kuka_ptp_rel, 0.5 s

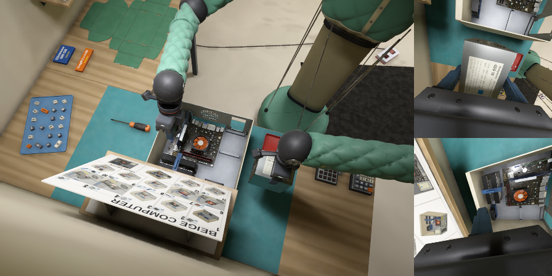R joints 52 36 -40 92 52 -93 104, 935 -284 328, 32 12 -94, -88 -32 -34, 0. L joints 89 33 -98 98 87 -81 -5, 809 59 306, 0 0 -100, -94 -33 0, 86. Torso joints 917. Base. Camera 1111 17 1138, -28 -23 -93, -61 80 -1

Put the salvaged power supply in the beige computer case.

R: PTP_REL {A1 0.41, A2 -0.10, A3 0.12, A4 0.04, A5 0.14, A6 -0.53, A7 0.06}
R: GRIP(0.9)
L: PTP_REL {A1 2.10, A2 -5.96, A3 0.68, A4 1.41, A5 1.74, A6 -1.54, A7 -29.20}
L: GRIP(75.6)
SET_torso({t1 -6.7})
